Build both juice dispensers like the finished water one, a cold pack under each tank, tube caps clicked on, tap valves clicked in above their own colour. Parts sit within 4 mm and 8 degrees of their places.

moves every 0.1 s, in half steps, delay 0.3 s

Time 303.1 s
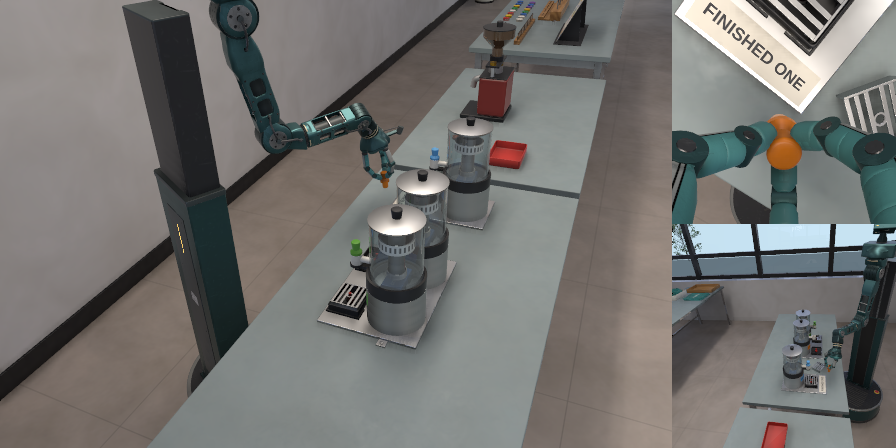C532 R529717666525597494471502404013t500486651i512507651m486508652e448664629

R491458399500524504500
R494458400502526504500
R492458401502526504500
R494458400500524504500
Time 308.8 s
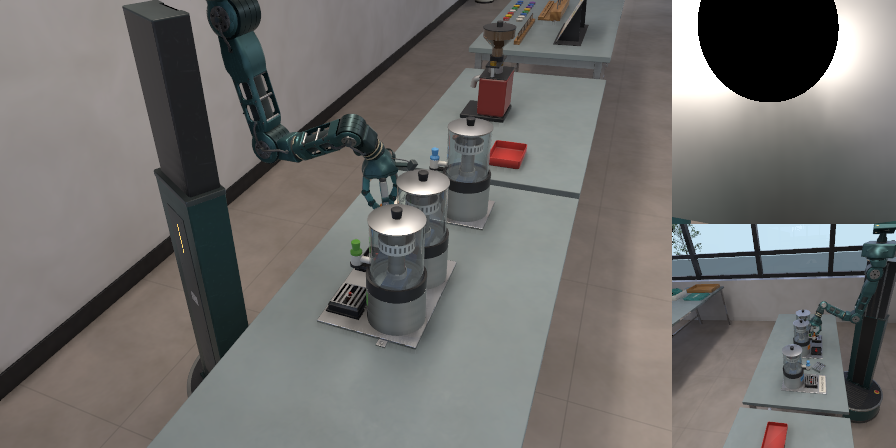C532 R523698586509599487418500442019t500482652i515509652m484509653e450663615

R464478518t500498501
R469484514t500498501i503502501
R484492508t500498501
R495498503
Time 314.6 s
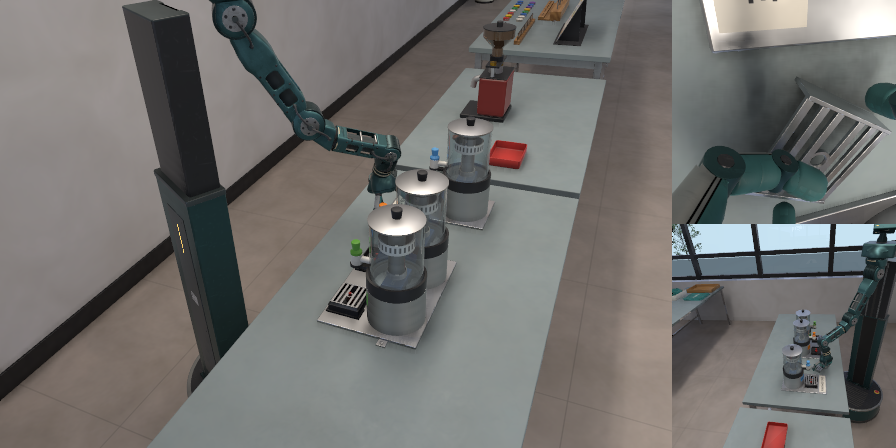C532 R532745644516596476552471420085t500519626i557533652m442533652e474655632

Rt500500501i494497500m506496500
Rt500501498i491495500m510494500
Rt500501497i488493500m513492500
Ri484491499m516491499
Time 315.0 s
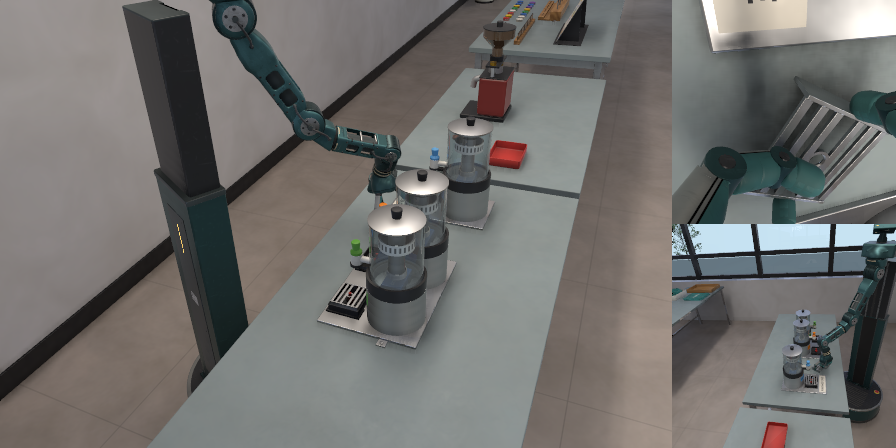C532 R532745644516596476552471420071t500518627i549528652m451528652e474655632

Ri481489498m518489499
Rt500500499i479488497m521488498
Ri478487497m522487497
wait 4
R500502500
hold
hold
R500478500
R496454496500498500500
R474442475500488500500
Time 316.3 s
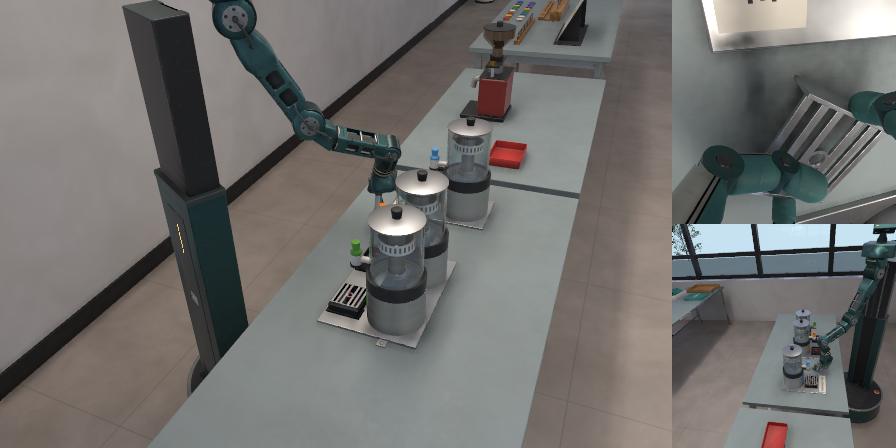C532 R532745644516596475552471420070t500519624i548528653m453527653e474655633

R448446450500478500500
R427456432500472500500
R420468422498470501500
R417482416496468502500
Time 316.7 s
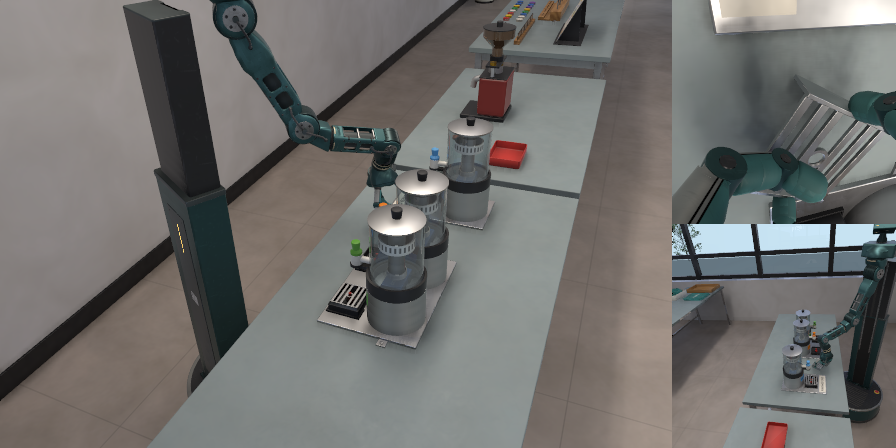C532 R528737641517596477557471423070t500519624i548528653m453527653e463660629

R418492414496468502500
R421504415498470501500
R423514414498470501500
R430520415498472501500
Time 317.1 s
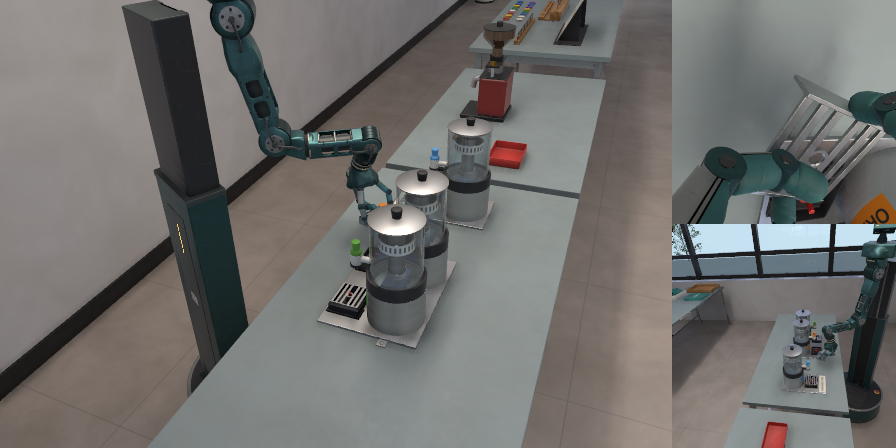C532 R512731625522596480572471437070t500519624i548528653m453527653e445664624

R443522419500474500500
R477520429500482500500
R514514439498488501500
R544506453
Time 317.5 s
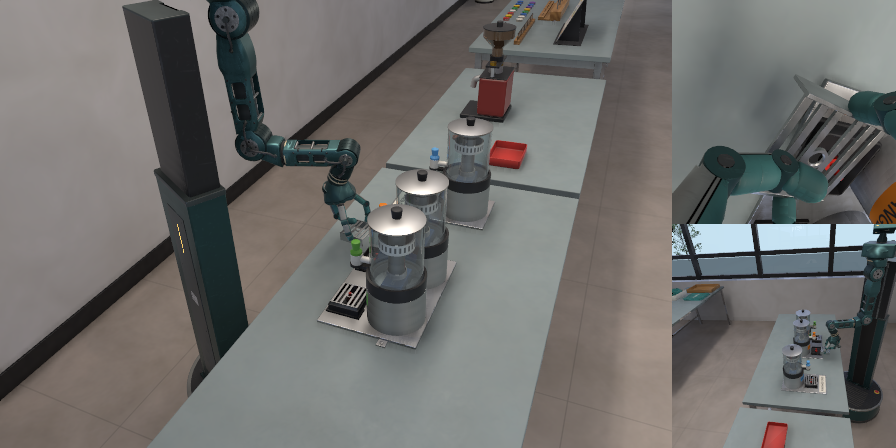C532 R498733608525596486583471453070t500519624i548528653m453527653e434665625

R554502466
R554500475
R549500477
R544498480
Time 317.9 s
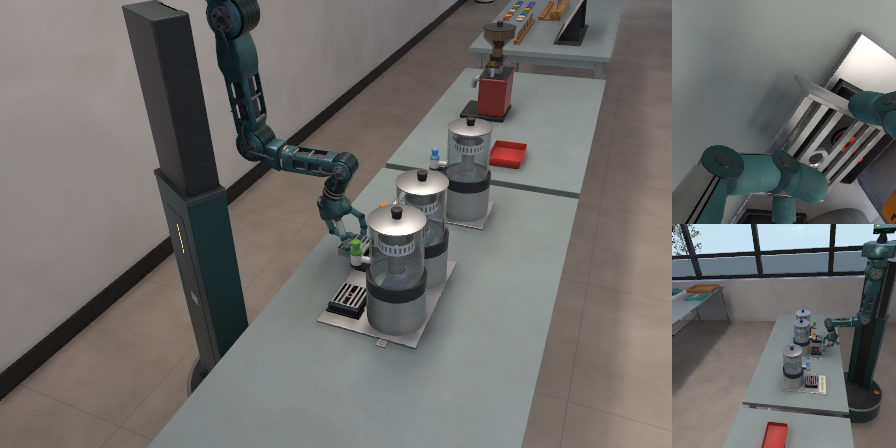C532 R501736597526596488587471459070t500519624i548528653m453527653e442665621

R537498481
R523498488
R509500495
hold
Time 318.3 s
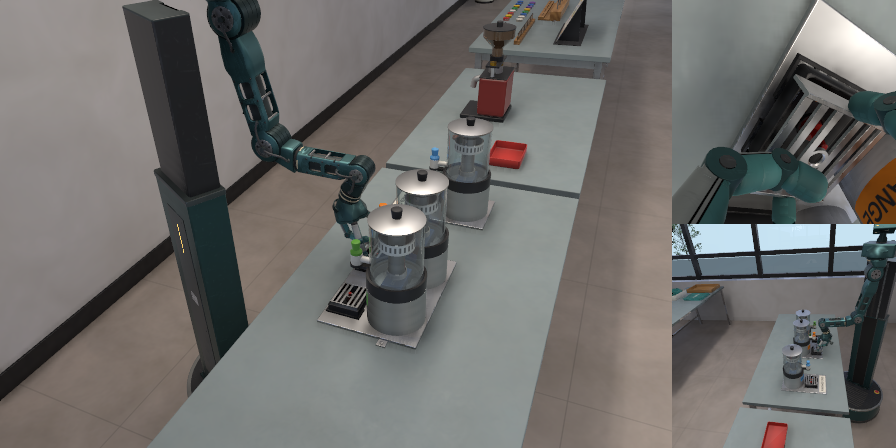C532 R511736593526596487587471459070t500519624i548528653m453527653e452663617

hold
hold
hold
R500502500
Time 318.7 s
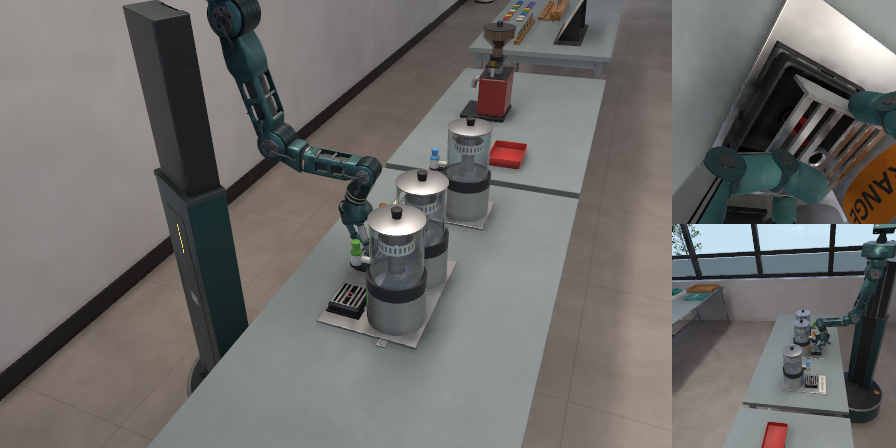C532 R513736591526596487587471459070t500519624i548528653m453527653e453663617

R498506501499498498500
R498510501
R496512502
R498512501
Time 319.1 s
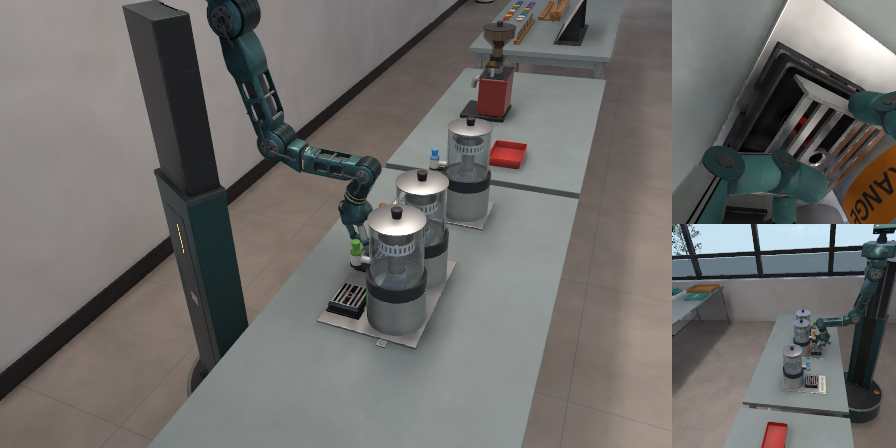C532 R513736592526596487587471460070t500519624i548528653m453527653e453663617

R498512501
R500510500
R500510500
R500510500
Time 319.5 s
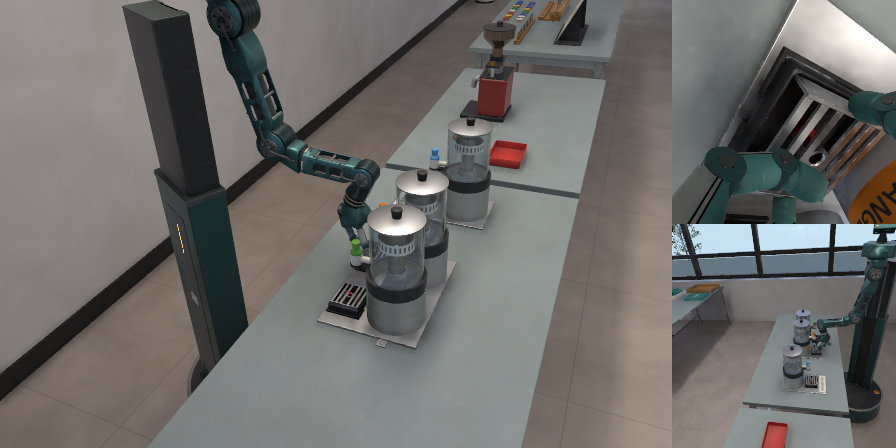C532 R512739592527595487587470460070t500519624i548528653m453527653e453663617

R500512500
R502510499
R500506500
hold
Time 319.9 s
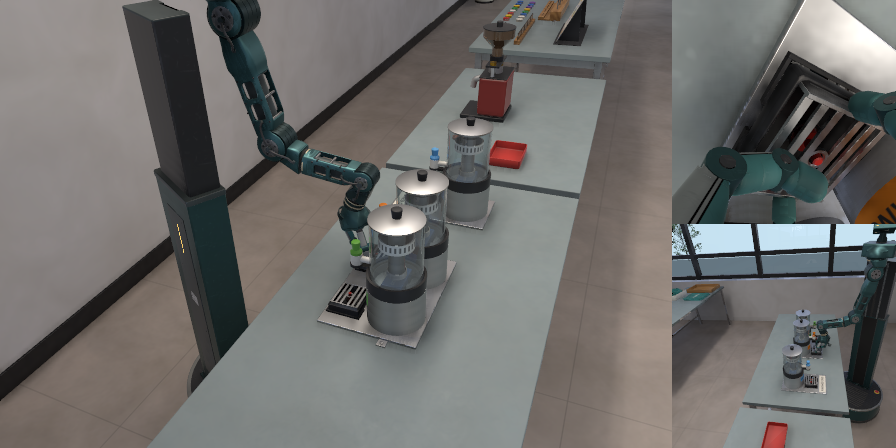C532 R512741592527595487587470460070t500519624i548528653m453527653e454662617

Rt500500501i494497500m504498500
Ri491495499m506496499
Rt500500501i504502500m495503500
Rt500499502i510506500m490505500
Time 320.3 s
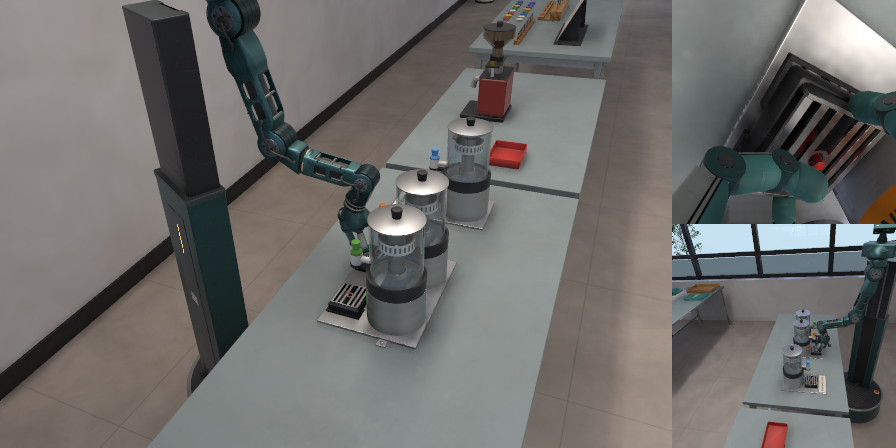C532 R512742592527595487587470460070t500519624i549528653m452528653e454662617

Ri514508500m487508500
Rt500499502i512507499m493504500
Rt500500502i501500500m501499500
Rt500501500i495497500m505497500
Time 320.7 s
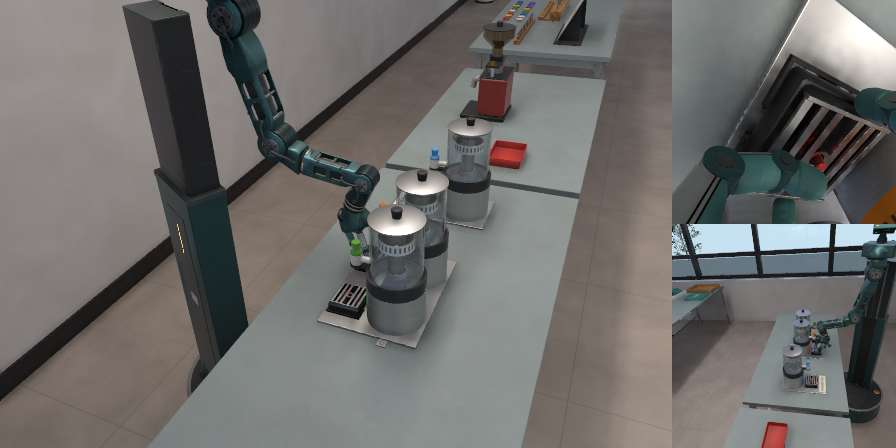C532 R512742592527595487587470460084t500519626i557533653m443533653e454662617

Rt500501497i493496500
hold
hold
Rt500500499
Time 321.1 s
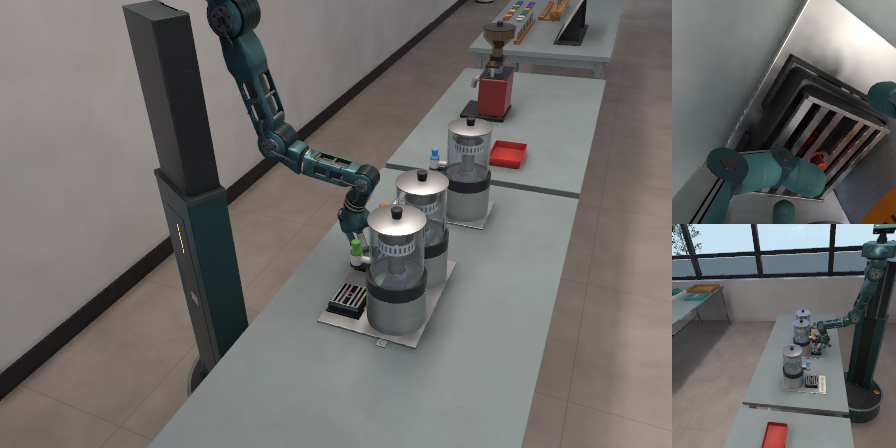C532 R512742592527595487587470460083t500519627i557533653m444532653e454662617

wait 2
R493482504
R482466509t500500501
R468470516
R458486519
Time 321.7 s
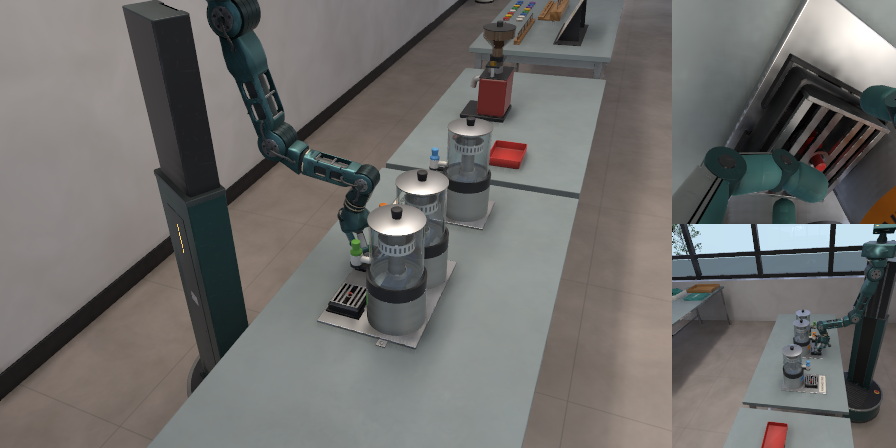C532 R512741592527595487587470460081t500519624i555532652m445532653e453663617

R456496520t500499501
R460498518t500499502
R465498515
R472498512t500500502
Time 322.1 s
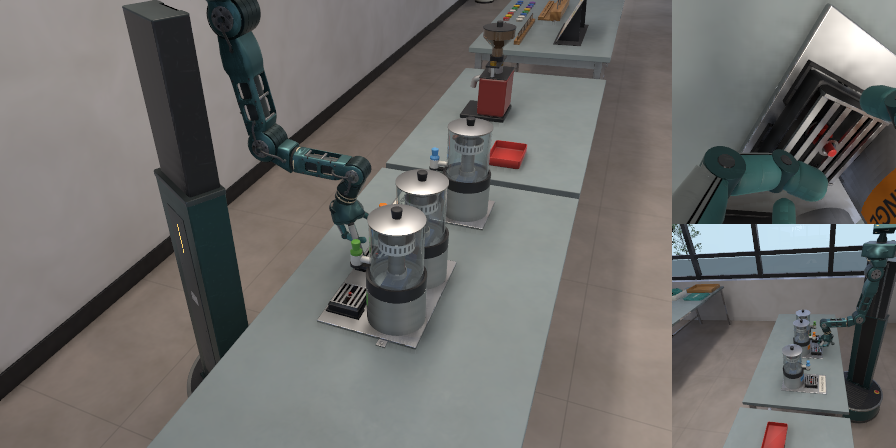C532 R504737595527595487587470460081t500519625i555532652m445532653e444664621

R484498508t500500501
Rt500501497
hold
hold
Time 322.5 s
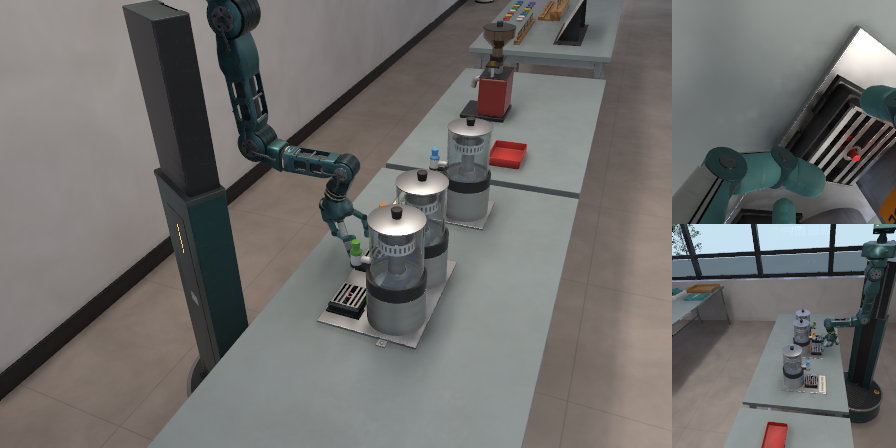C532 R499736598527595487587470460081t500518628i555532652m445532653e438665623

R507492523t500485512i477487500m523486500
R515480551499502498500t500448527i481489500m520489499
R521472581501504497500t500439524i491495499m510494499
R524472596501504497500t500450512i506503499m494503499
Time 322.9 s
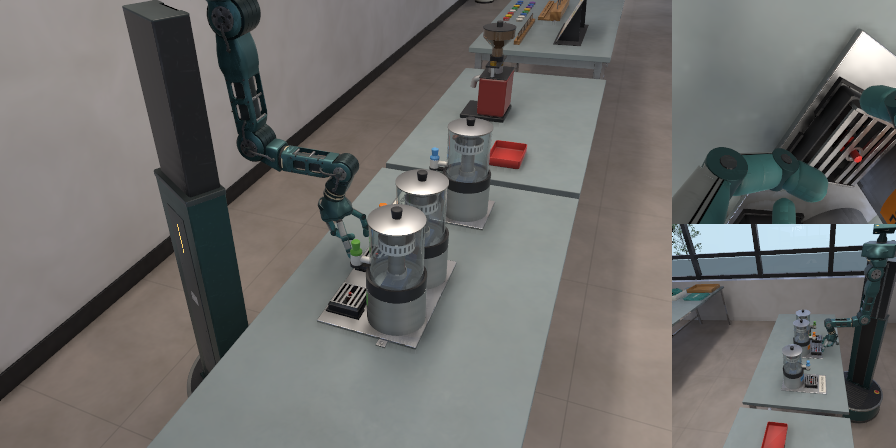C532 R499736599527595487587470460071t500516628i550529653m450529653e438665623

R525476602t500469502i512507500m487507500
R525482597502502499500t500480500i514508500m485509500
R522486583t500481499i515509500m484509500
R516490563t500483500i514508500m486508500
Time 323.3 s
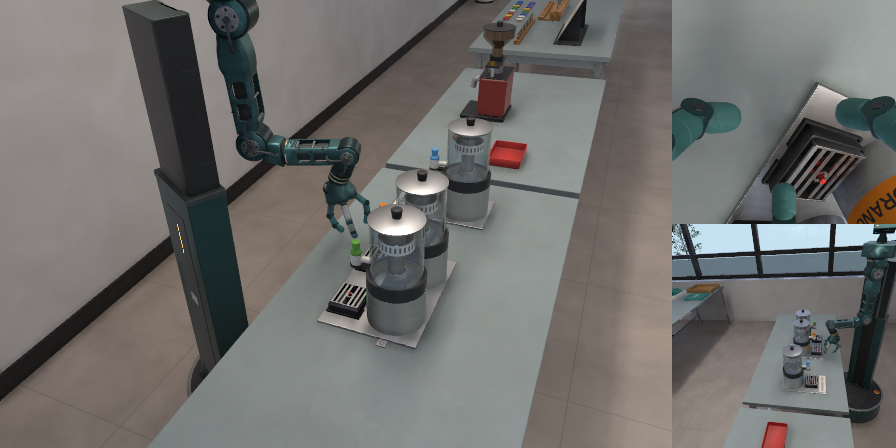C532 R504730618528595486585469458085t500451653i545526652m456526653e437665624

R509494536503500501500
hold
hold
hold
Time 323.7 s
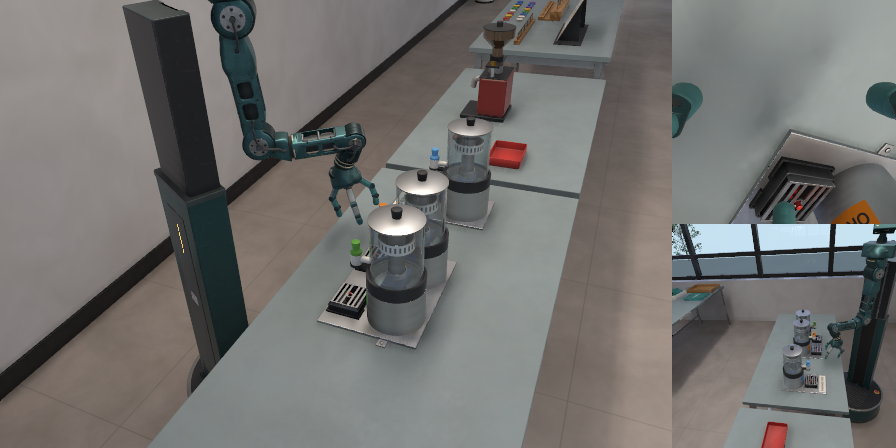C532 R507728631528595486585469457126t500429653i562536653m438536653e440665625

hold
hold
B496500500
B485500500
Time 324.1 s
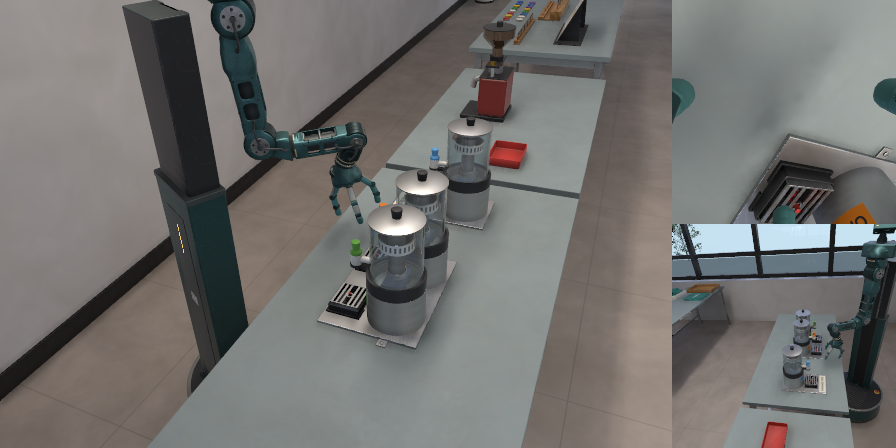C532 R507728631527595487585470457128t500428653i563536653m437536653e440665625

B469500500
B454500497
B444500496
B441501496
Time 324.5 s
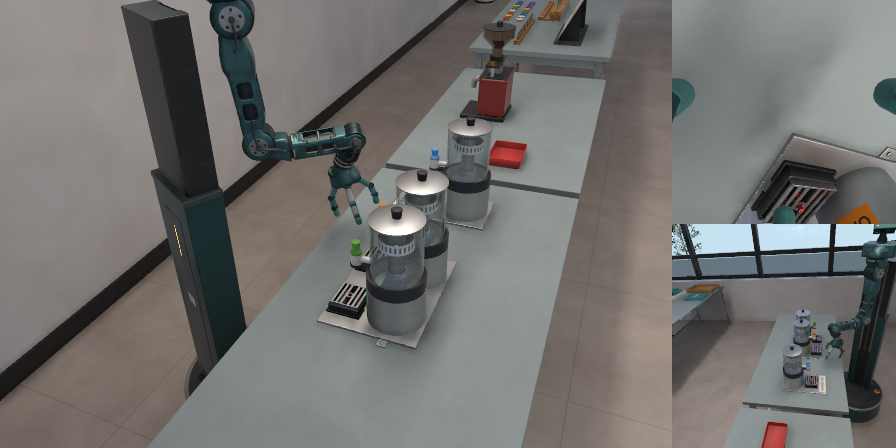C532 R503729629527595486586470458128t500428653i563536653m437536653e436665622

B444501497
B453501498
B467500501
B484500501
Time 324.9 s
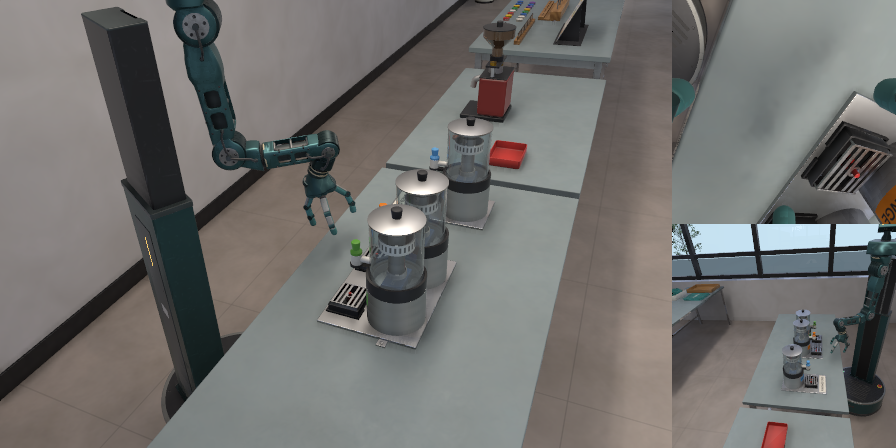C532 R483728614528595487585469457128t500428653i563536653m437536653e417665608

hold
hold
hold
hold
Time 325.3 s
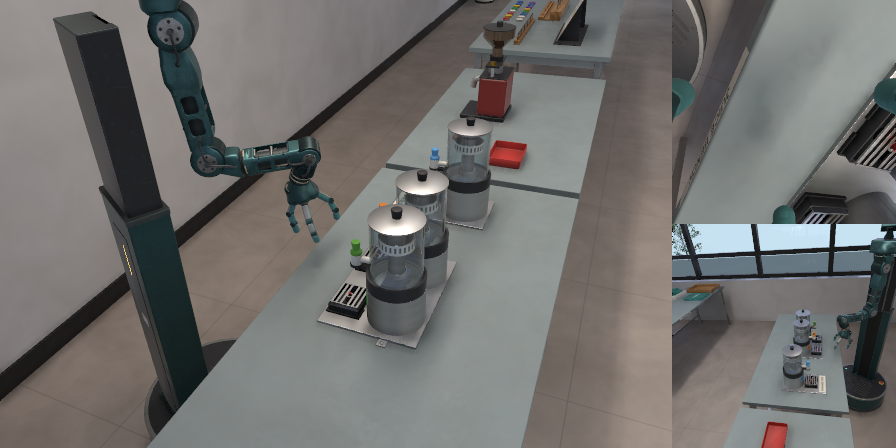C532 R476728609528595487585469457128t500428653i563536653m437536653e410665603

hold
hold
hold
hold
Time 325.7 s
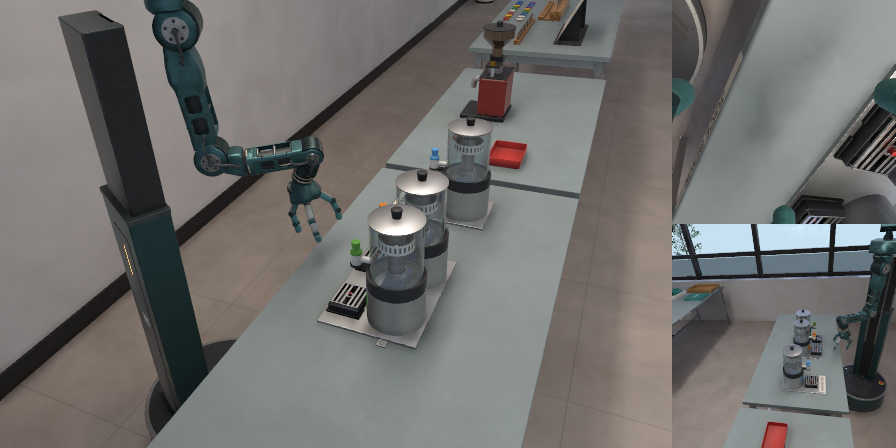C532 R476728609527595487585470457128t500428653i563536653m437536653e410665604

R508496529
R514488558500498500500
R519480587
R519478600500496500500
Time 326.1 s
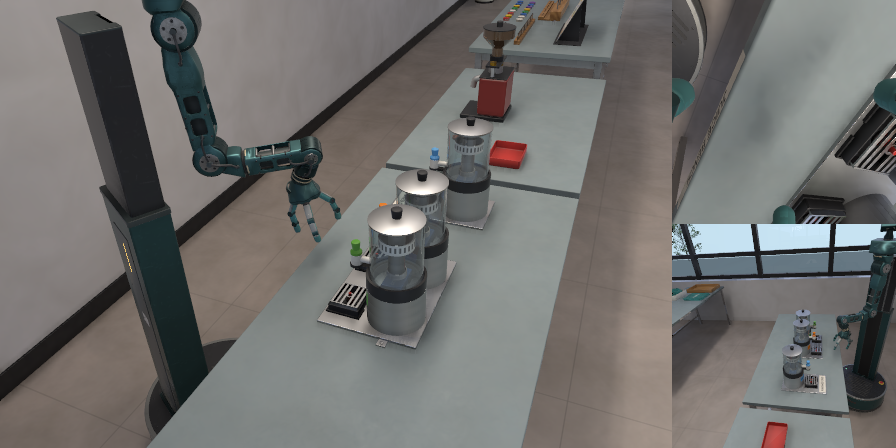C532 R477728611527595487585470457128t500428653i563536653m437536653e410665604

R520478602
R519478591499496503500
R516482572
R510486551
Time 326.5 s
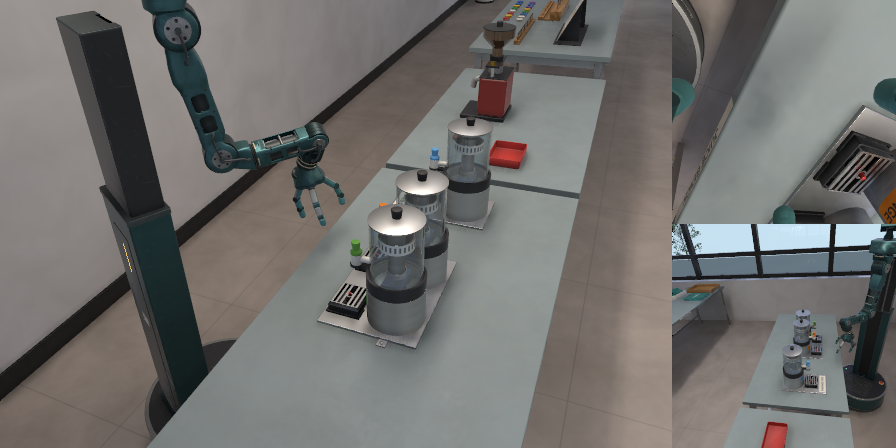C532 R481724630528595486586469459128t500428653i563536653m437536653e418664608

R505494527
hold
R500500500
hold
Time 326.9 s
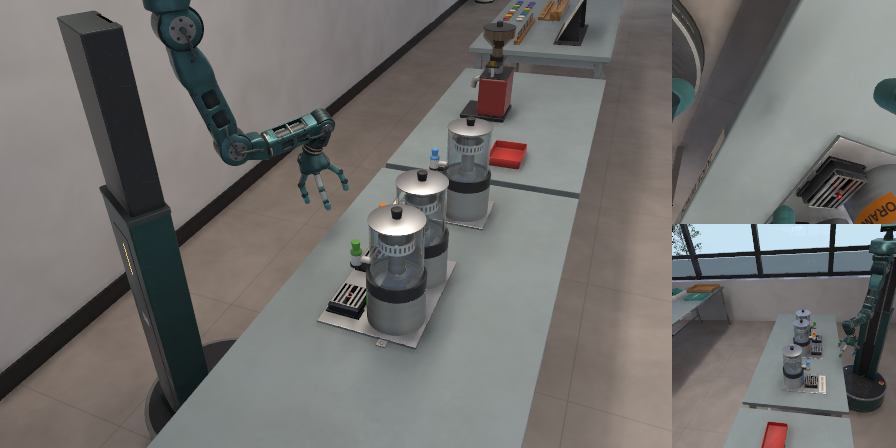C532 R483721642527595486587470460128t500428653i563536653m437536653e424662613

hold
hold
hold
hold
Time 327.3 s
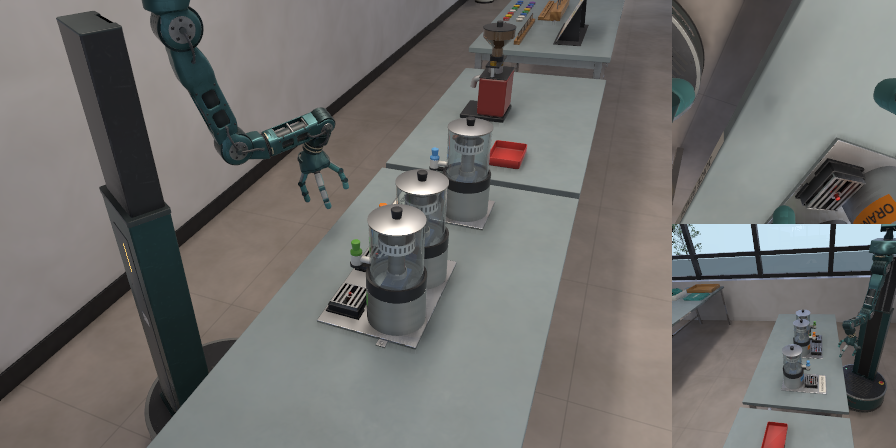C532 R483721642527595487587470460128t500428653i563536653m437536653e424662613

hold
hold
hold
hold
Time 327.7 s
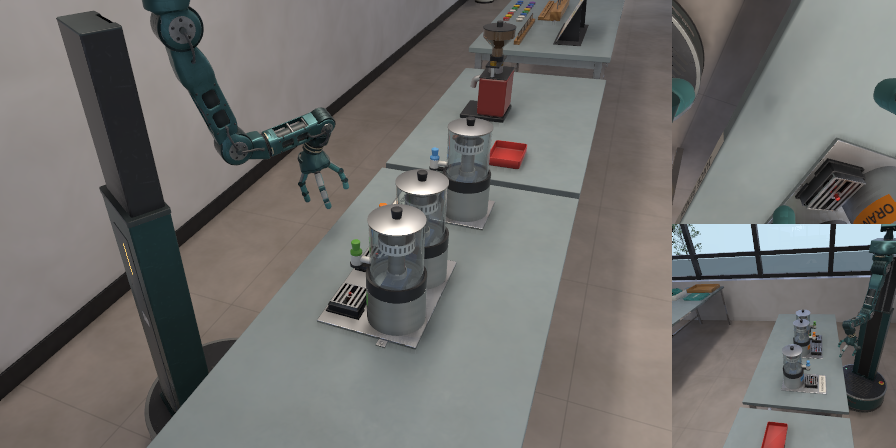C532 R483721642527595487587470460128t500428653i563536653m437536653e424662613

hold
hold
hold
hold
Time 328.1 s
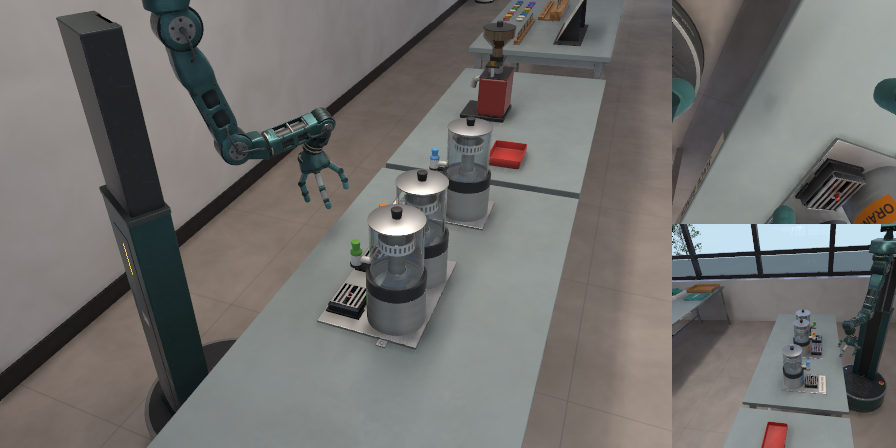C532 R483721642527595487587470460128t500428653i563536653m437536653e424662613

done
